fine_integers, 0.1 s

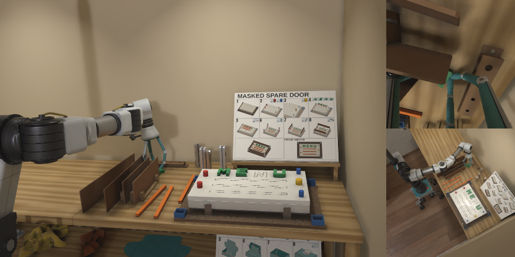R 762 -259 13, -6 -20 -98, 95 -30 0, 30, tips 0 -53 200, 5 2 200, -5 2 200. Base. Camera -784 -809 609, 94 23 -25, 22 -97 -6
76247,-25918,1344,24260,17810,-2530,2993,0,-5325,19963,475,196,20013,-527,218,20047,0,0,0

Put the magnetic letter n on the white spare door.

76244,-25914,3170,24261,17811,-2534,1493,0,-5073,19945,-93,-39,19777,76,-83,19800,-4,15,0
